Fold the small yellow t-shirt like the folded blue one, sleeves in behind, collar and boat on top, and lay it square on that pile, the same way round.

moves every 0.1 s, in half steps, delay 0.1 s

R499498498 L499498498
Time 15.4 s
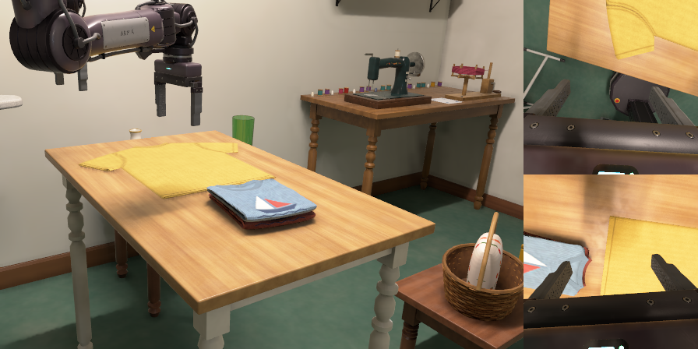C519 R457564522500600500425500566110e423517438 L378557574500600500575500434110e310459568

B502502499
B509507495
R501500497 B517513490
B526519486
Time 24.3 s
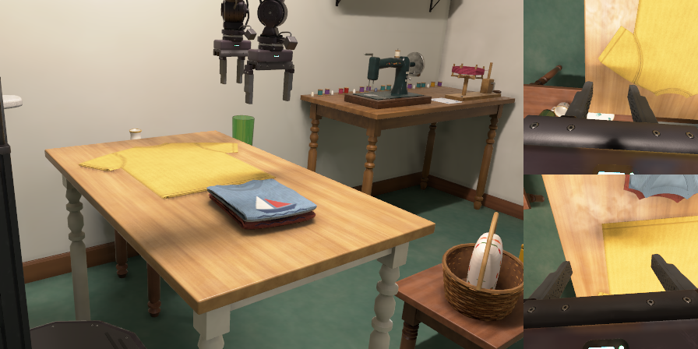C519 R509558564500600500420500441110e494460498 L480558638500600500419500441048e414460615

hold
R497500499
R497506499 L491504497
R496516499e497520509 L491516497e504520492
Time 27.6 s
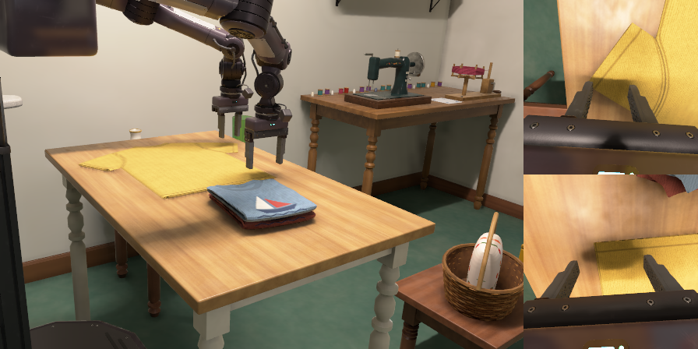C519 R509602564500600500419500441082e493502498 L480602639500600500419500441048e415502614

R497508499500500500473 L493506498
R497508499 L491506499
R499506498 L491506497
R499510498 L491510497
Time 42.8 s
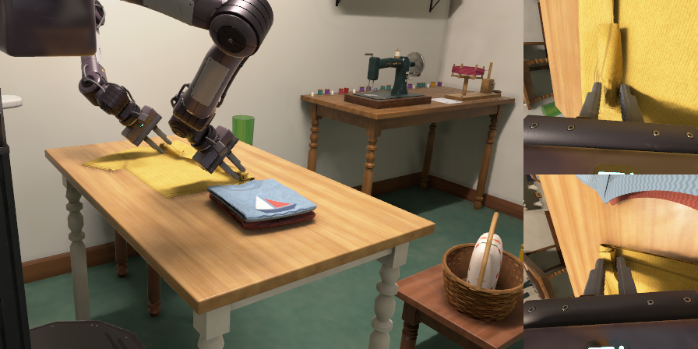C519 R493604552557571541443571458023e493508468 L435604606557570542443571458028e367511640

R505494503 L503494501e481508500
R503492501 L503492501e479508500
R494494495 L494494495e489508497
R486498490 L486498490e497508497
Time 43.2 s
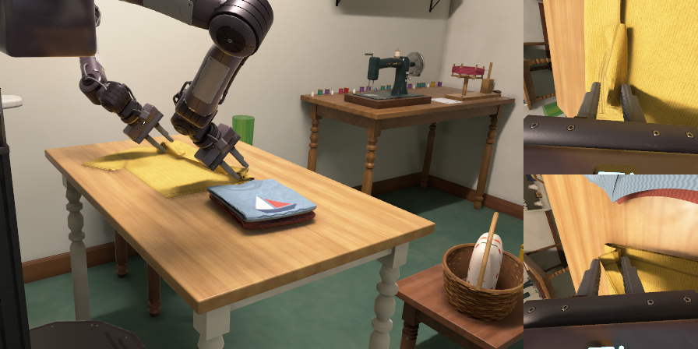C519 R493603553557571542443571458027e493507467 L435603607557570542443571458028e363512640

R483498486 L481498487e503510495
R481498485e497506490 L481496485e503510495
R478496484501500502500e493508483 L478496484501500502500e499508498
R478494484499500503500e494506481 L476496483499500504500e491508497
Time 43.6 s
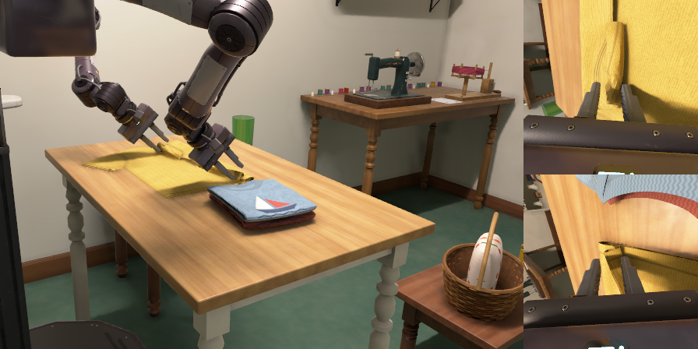C519 R490603550557571541442570458027e493507466 L432602604557571541443571458028e364514640

R476490483495500506500 L475492481495500506500e470508499
R471490480493500511500 L472488479492498509500e450504501
R468484479490500514500 L467484477490500514500e427500500
R468480479488500516500e482510455 L469480476488500516500
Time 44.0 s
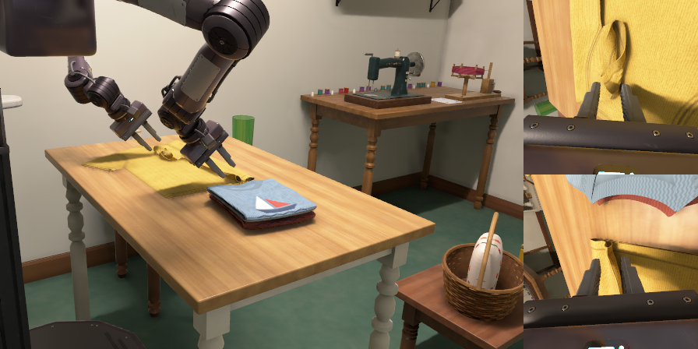C519 R484600546552576538438565455027e491508460 L426600600552576538439565455028e358515639

R473480481490500516500e484512469 L474480479488500514500
R480482483490500514500e486516481 L480480483491500511500
R483486486491500511500e489520491 L482484483491500511500
R483486486491500511500e492518501 L482484483491502511500e437522472
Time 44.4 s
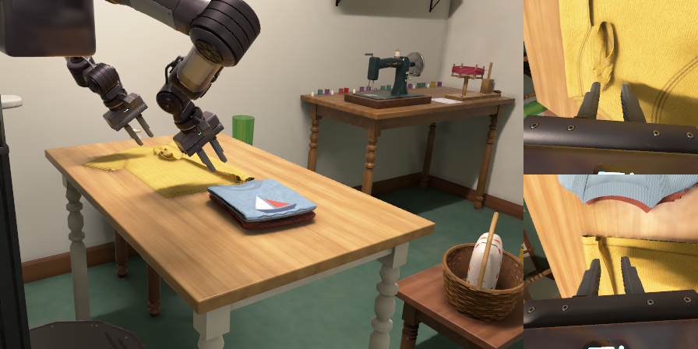C519 R479596543543584532432554451027e488510453 L422596596544584532433554450028e342515638

R486486488492500509500e496516508 L486486483493504511500e452532467
R488488489492500509500e499512511 L489486491494502508500
R489490491492498509500e500512513 L489488491494500508500
R487490492494498508500 L492488488494502508500e476576432
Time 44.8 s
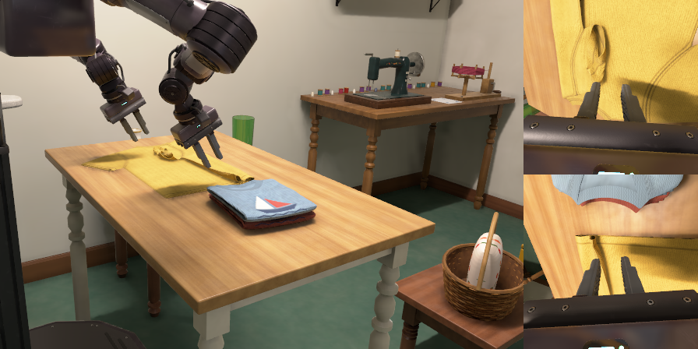C519 R476593540537589527428546448027e486513453 L419593593538589526428546448028e330521631

R489488491494500506500 L487490498497500509500e481580422
R493492492495502504500 L483496507500498506500e486552442
Le494520475
hold
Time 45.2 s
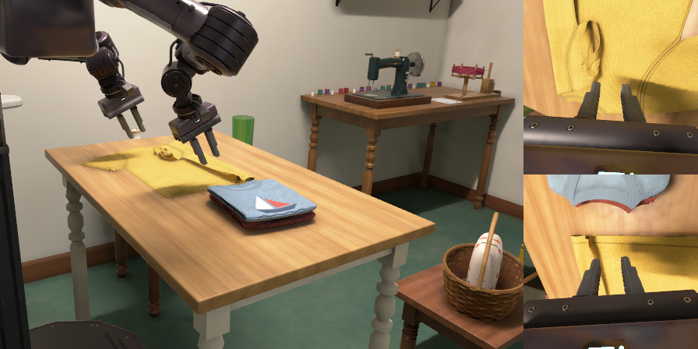C519 R474591539533591524426541447027e487515456 L416591593533591524426541446028e325535617

hold
hold
hold
Le503496503
R500500500 Le505482515
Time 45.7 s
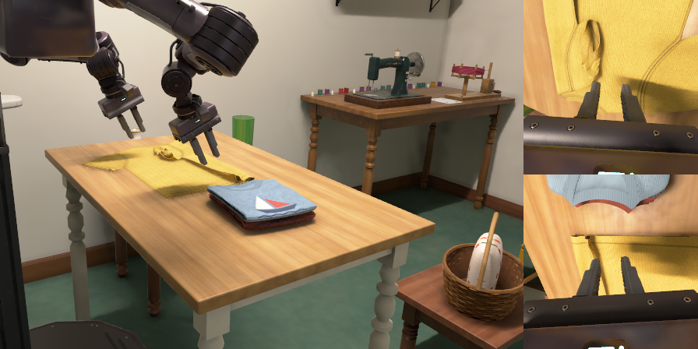C519 R475591539533591524426541447027e487515456 L416591593533591524426541446028e325536616

Re496490495 Le508466527
R497500499e496484493 Le512452536
Re496480493 L499502498e514442538
Re496474493 Le515438535
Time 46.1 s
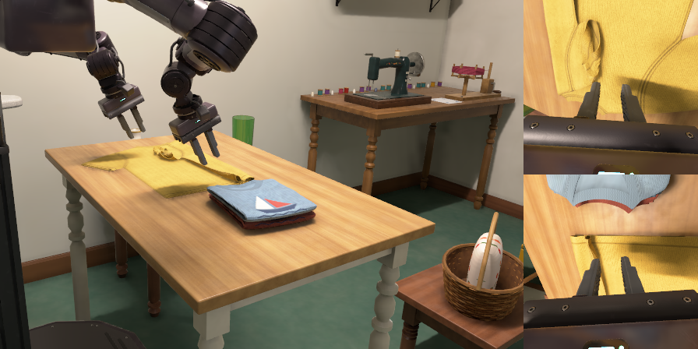C519 R475592539533591524426541446027e486513455 L416591593533591525426541446028e326529622

Re496470495 L497500499e516438531
Re496468495 Le516442524
Re495468497 Le516448516
Re496466499 Le518454511
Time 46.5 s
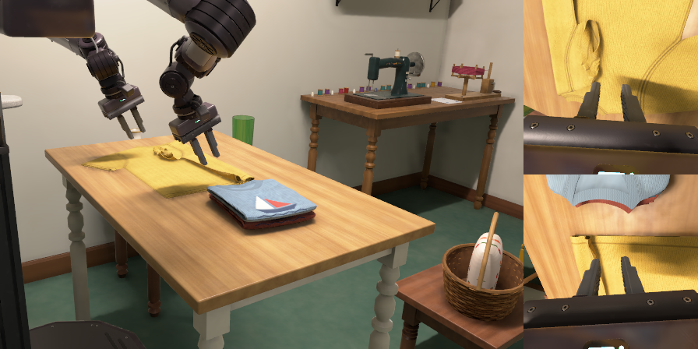C519 R475591539533591524426541447027e485507454 L416592593533591525426541446028e329515629

Re499466503 Le517460507
Re499466504 Le516466503
Re498468507 Le515468501
Re499468509 Le515470500
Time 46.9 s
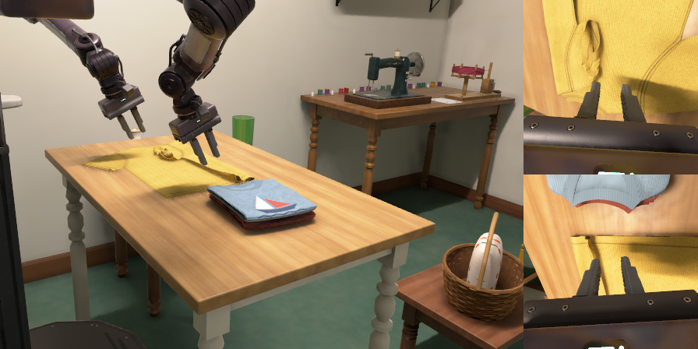C519 R475592539533591524426541447027e485500455 L416592593533591525426541446028e333506630

Re499472511 L497498499e512474498
Re499476509 L497498499e510478497
Re498482507 Le508484498
R497498499e500486506 Le508488498
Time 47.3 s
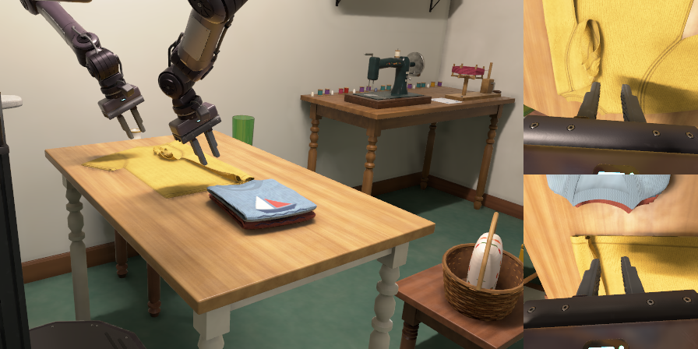C519 R475592539533591524426541447027e484493457 L416591593533591524426541446028e336500630

Re499490504 L497498499
R500496500
hold
hold
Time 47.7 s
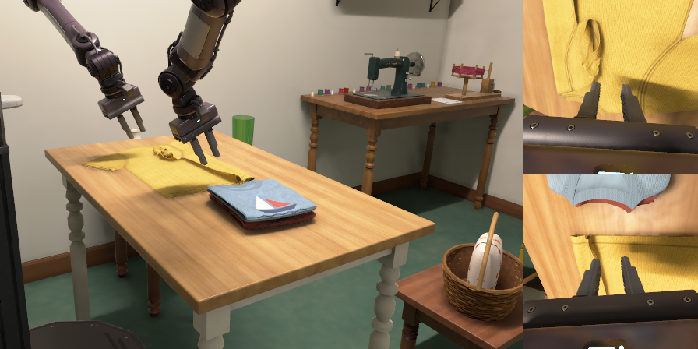C519 R475591539533591524426541447027e484491457 L416592593533591524426541446028e337497630

hold
R516500510496498508492 L518500511495500506492
R531502519492498513500 L538504526489498512500
R539504525488500514484 L542506533488498516484
R542508527486500517500 L543508537487500519500
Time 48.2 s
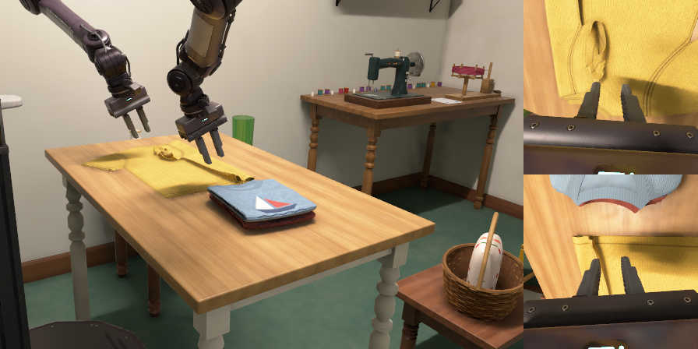C519 R478592541528593521425536445027e484492460 L421592596529593521425536445028e337500628

R540508527487500519500 L545510536487500519500
R537508524488500516500 L541510531489500518500
R532510521490500514500 L536510526488500516500
R526512515490500514500 L528512521490502514500
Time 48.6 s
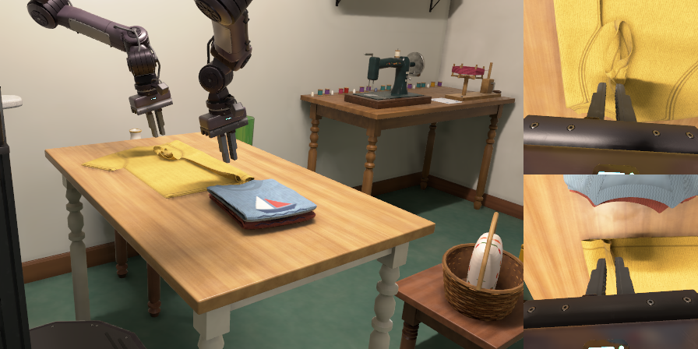C519 R487594548516598512421520442011e486495470 L431594604516598512422520441012e348509622

R521512512491500511500 L520514517491502511500
R516516510493500511500 L516518512493500511500
R513520508492500509500 L513522508493500511500
R513524507494500508500 L511524509494500508500
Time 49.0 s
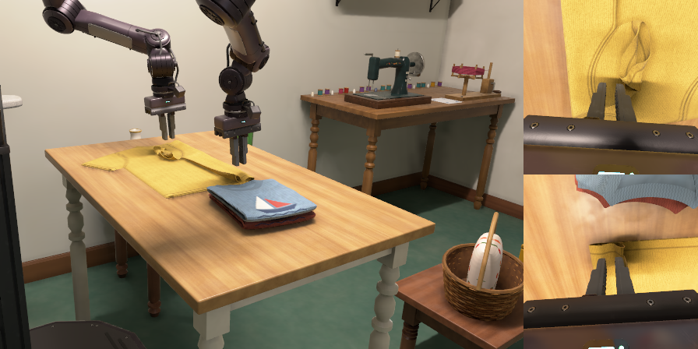C519 R492598551506600505420508441011e486496479 L436598608507600504420508441012e359511620

R509526503494500508500 L509524508496500508500
R505524503495500506500 L506524505495500506500
R500520500 L503520501
R496514495 L496514495
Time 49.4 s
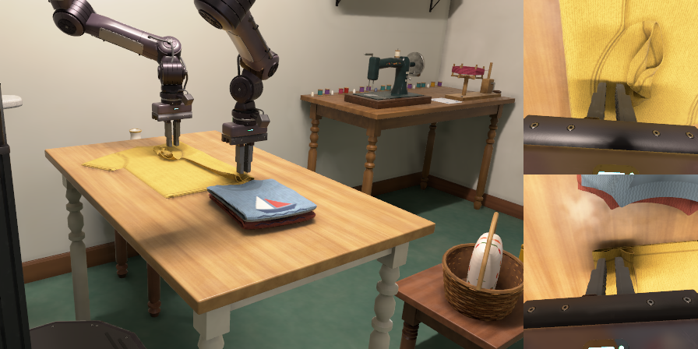C519 R495604552500600500419500441011e484498487 L439604610500600500420500441012e366512618

R491510492500500500500e499498509 L491508490
R486504490 L485504486500500500500
R484500490 L479500481
R481502485 L476498476
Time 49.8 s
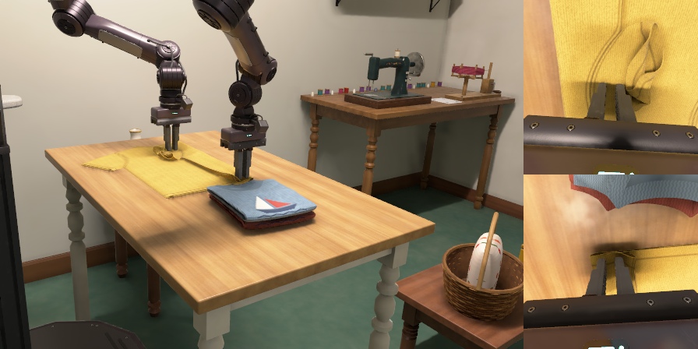C519 R494606551500600500419500441011e483498488 L437607608500600500420500441012e365513617

R478500484 L473498473
R477500482 L470500472
R478500484 L473498473
R481500485 L474498472
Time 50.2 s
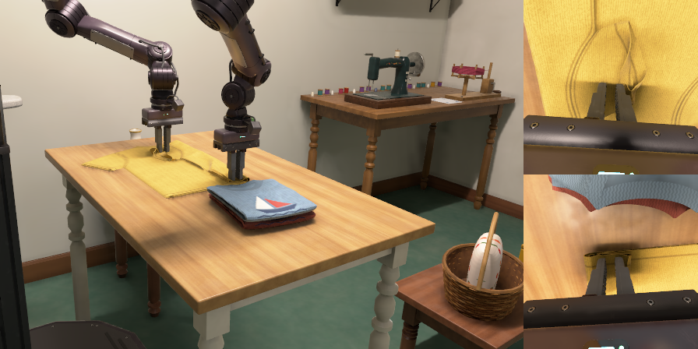C519 R489607548500600500419500441011e483499484 L432607603500600500420500441012e360513617

R481498487 L475500474
R483498486 L475500474
R483500486 L477498474
R481500487 L477498474
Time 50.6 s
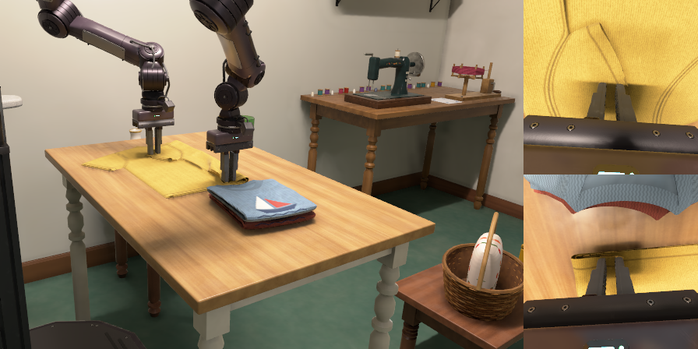C519 R485607545500600500419500441011e483499480 L426607597500600500420500441012e355514617

R481500485 L476498476
R480498483 L474500477
R477496482 L471498476
R473494481 L469494476
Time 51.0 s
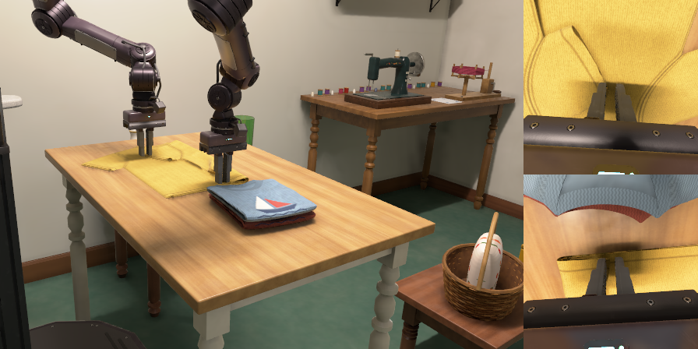C519 R481607542500600500419500441011e483499477 L421606591500600500420500441012e351514616

R470490478 L466490479
R466484477 L464486480
R463480476500500500512 L462482479500500500512e480492509
R463478476 L462480479e480490509
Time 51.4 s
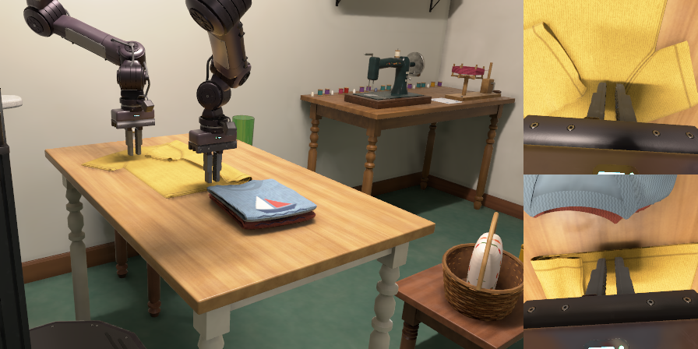C519 R475605537500600500420500441011e483499472 L414604587500600500420500440012e346513616

R463480476500500500524 L462482479501500502524
R463484476 L461484477
R464486474 L461484477500500500500
R464486474 L461486477
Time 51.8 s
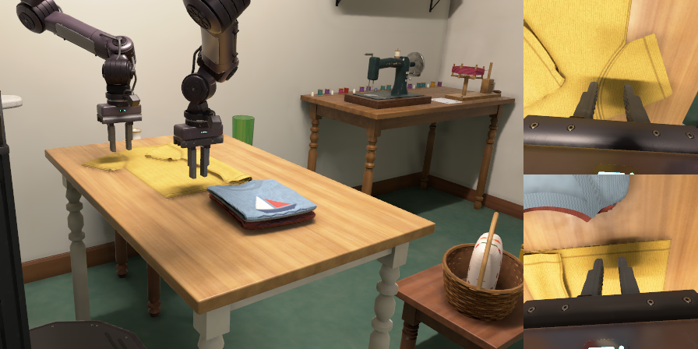C519 R467601532500600500419500441027e482498466 L406600582500600500420500440036e340511618

R463486476 L461488475
R465486475 L461486475
R465486475 L459486475
R462488474e501494489 L459488475
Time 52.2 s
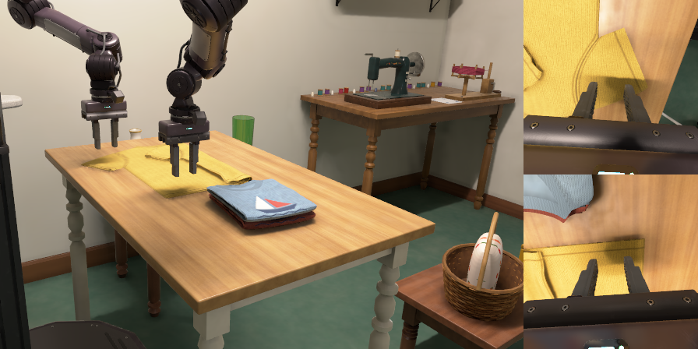C519 R459597527500600500419500441035e482497461 L397597576500600500420500441036e334509618

R468490479 L463490476
R484494488 L479494488
hold
hold
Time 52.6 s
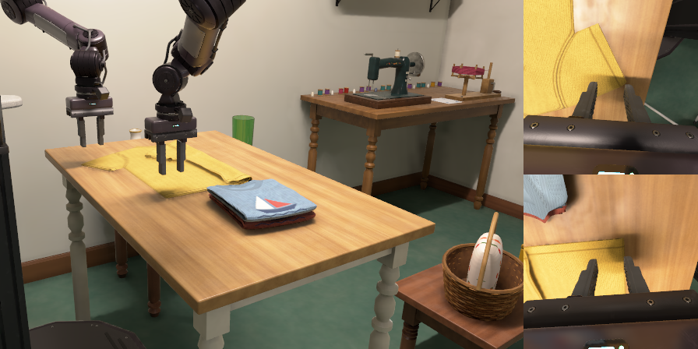C519 R453595523500600500419500441035e481496458 L390595572500600500420500440036e330506619

hold
R497498499 L499500498
R497500499 L497502499
R497508499 L496508499
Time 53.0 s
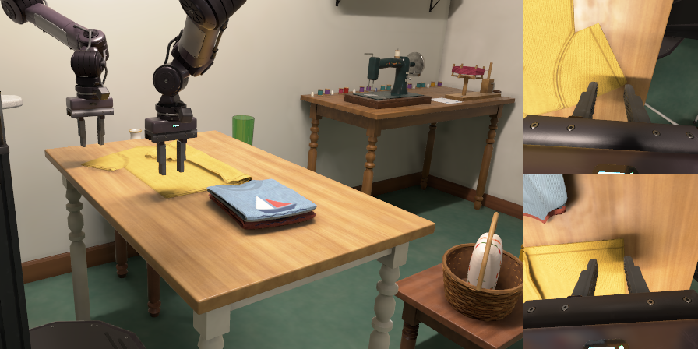C519 R453596523500600500419500441035e481496458 L390595572500600500420500440036e330506619

R497516499 L496516501
R497520499 L499522503
R498524501 L499526503
R498524501 L498526501
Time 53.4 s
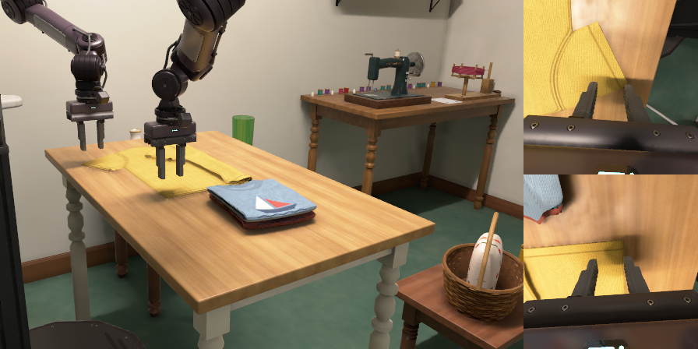C519 R453598522500600500419500441035e481497459 L390598572500600500420500440036e330506619

R497522499 L496524501
R497520499 L497520503502502499500
R497518499 L499516503
R498516501 L498516501
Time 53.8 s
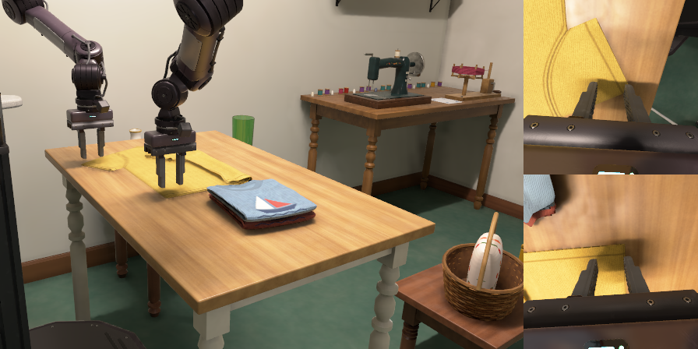C519 R453604523500600500420500441035e480499460 L390604573500600500419500441036e330507619

R498516501 L499516498
R498514501 L499514498
R497510499 L499510498
R499506498 L497508499
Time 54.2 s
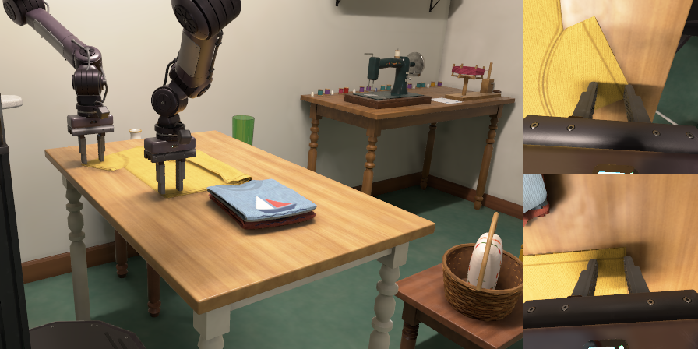C519 R453608523500600500420500441035e479501461 L390608573500600500419500441036e331507618

R499504498
L497504499
R497502499
hold
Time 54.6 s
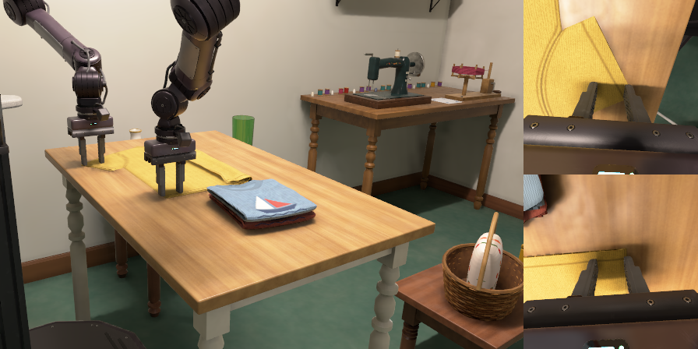C519 R453609523500600500419500441035e479501461 L390609573500600500419500441036e331507618

hold
R500502500498500501496 L500504500500500500496
R503502501498500501492 L503504501500500500491
R504502501 L503504503
R505502503500500500490 L504504505500498500492
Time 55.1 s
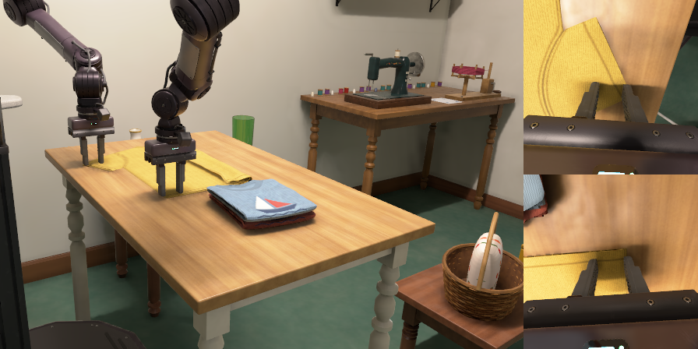C519 R453609523500600500420500441035e479501462 L390609573500600500419500441028e332508618

R505502503
R505502503 L503504503500500500497
R505502503 L503504503
R503502501500500500490 L503504503502500499495
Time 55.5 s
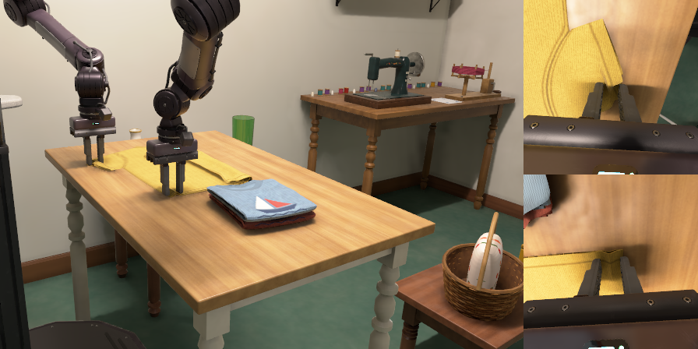C519 R454609524500600500420500441025e479501462 L391609574500600500419500441020e332508618

R505502503 L504504505
R503502501500500500496 L501504504500500500496
R505502503 L503504503
R504502501500500500497 L504504505500500500497
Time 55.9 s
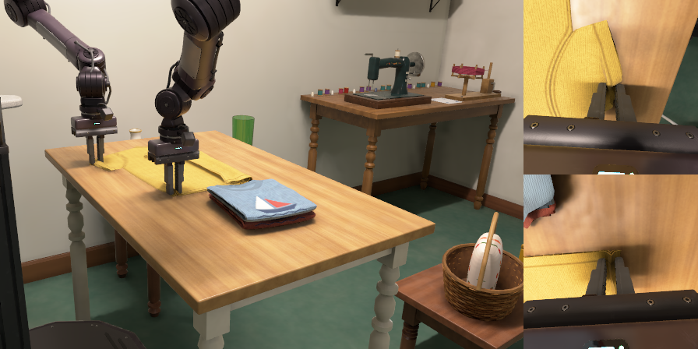C519 R454609524500600500420500441012e479501462 L392609574500600500419500441012e332508618

R505502503
R505502503500500500497 L501504504502498499497
L504504505
R503502501 L501504504500500500503
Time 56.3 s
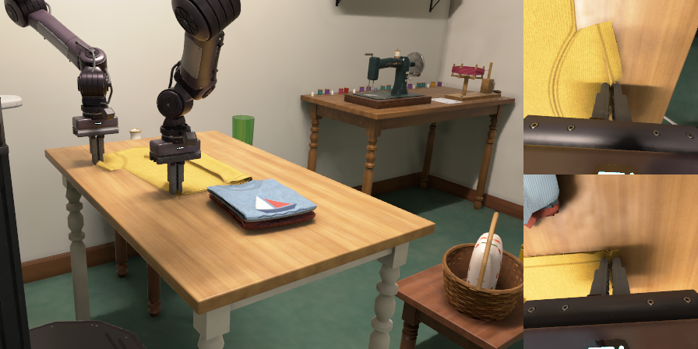C519 R455609525500600500420500441004e479501463 L393609575500600500419500441004e333508618

hold
hold
R503502501499502498490 L501504502502500499495
hold
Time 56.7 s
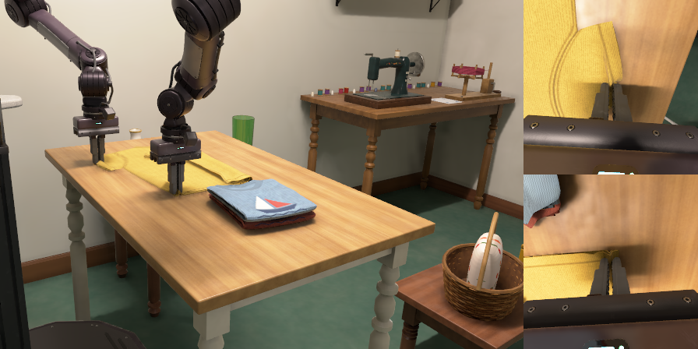C519 R456609525500600500420500441004e479501463 L393609575500600500419500441005e333508618

R500502500500500500500
hold
hold
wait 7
Le496504493
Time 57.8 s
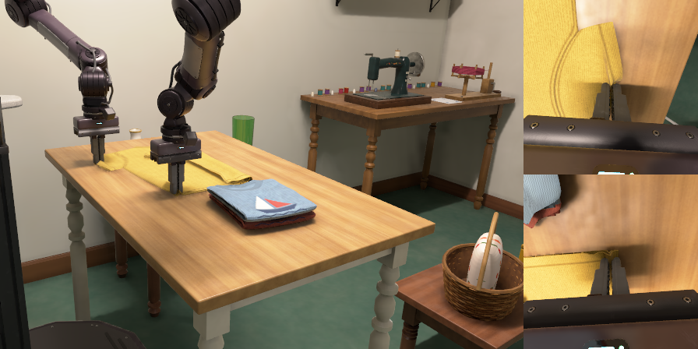C519 R456609525500600500419500441004e479501463 L393609575500600500419500441003e333508618

Le478510476
Le466514460
Le463514455
Le464514453
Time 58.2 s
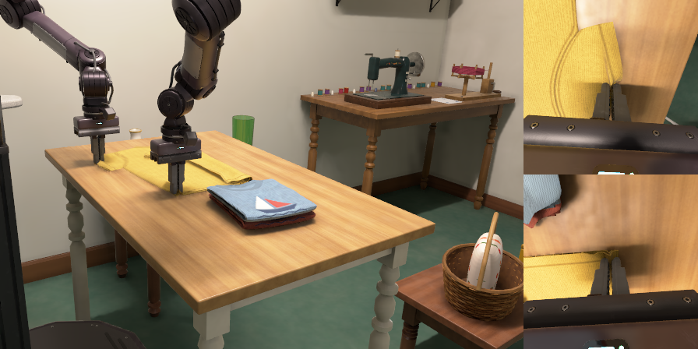C519 R456609525500600500419500441004e479501463 L393609575500600500419500441003e328510614

Le466514452
Le469512449
Le470510446
Le473510448
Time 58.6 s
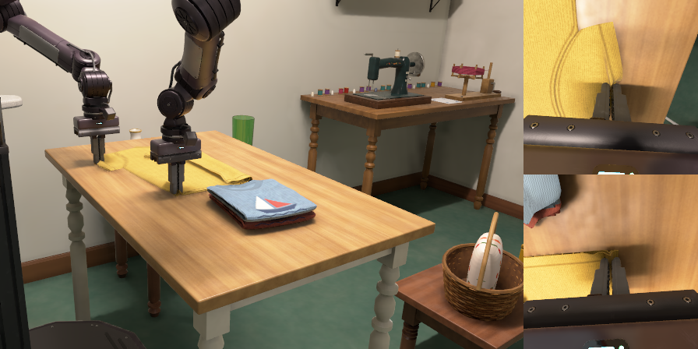C519 R456609525500600500419500441004e479501463 L393609575500600500419500441003e321513603

Le477508447
Le478506444
Le482506445
Le486504448
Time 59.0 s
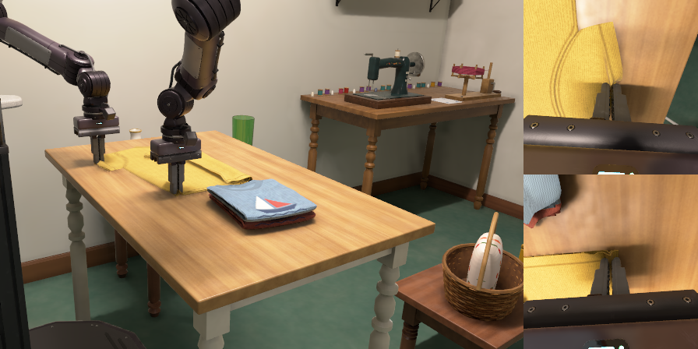C519 R456609525500600500419500441004e479501463 L393609575500600500419500441003e315514590

Le490504449
Le492502448
Le494502449
R500498500 L498494501
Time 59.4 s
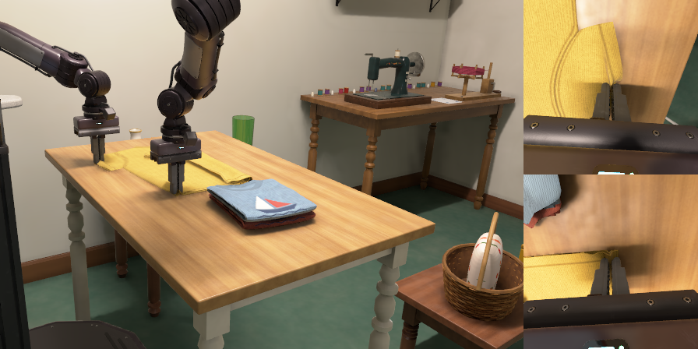C519 R456609525500600500419500441004e479501463 L393609575500600500419500441003e312515578

R500492500 L498482501
R500490500 L499476504
R500490500 L501474504
R500490500498500501500 L503472501499500503500
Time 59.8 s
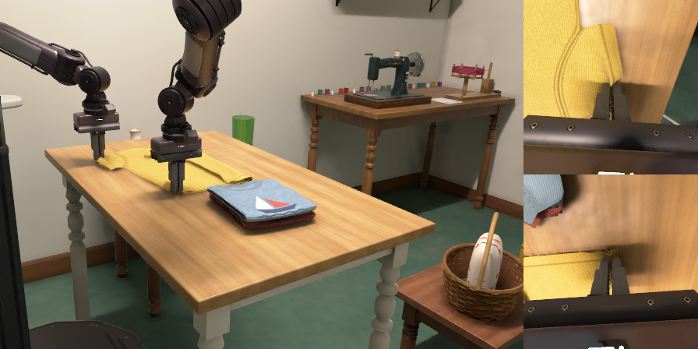C519 R456608525500600500419500441004e479501463 L393606576500600500419500441003e311514574

R503490501497500503500 L505472503497500505500
R503490501495500506500 L508472506495500506500
R503490501496500508500 L511470507495500506500
R503490503496500508500 L513470508496500508500
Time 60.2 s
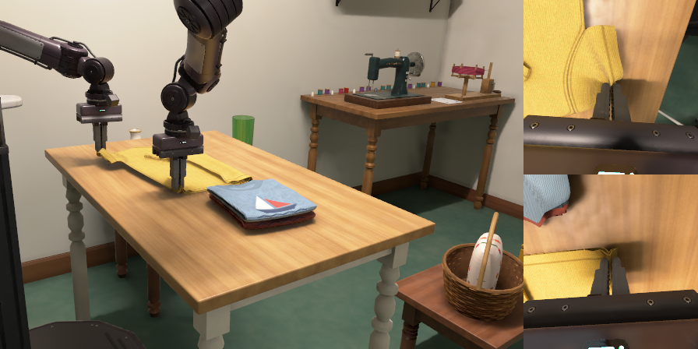C519 R456606525498600498419497441004e480500464 L395600577498600498419497441003e312515568

R503490503494500508500 L514470510494498508500
R506490505494500506500 L517470514494500508500
R506490505494500506500 L519470515494500508500
R506490506492500509500 L523472518494500508500
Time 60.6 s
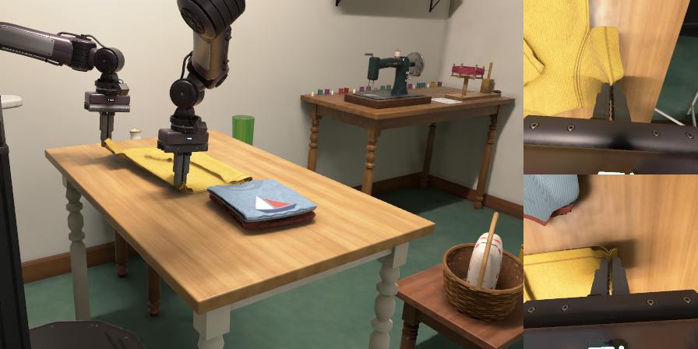C519 R458604526492600494420490441004e481500466 L398593579492599494420490441003e320519556

R508490506492500509500 L525474519494500508500
R509490508494500508500 L528474521495500510500
R507492508494500508500 L530476522495500510500
R509492508492500509500 L531480524494500508500
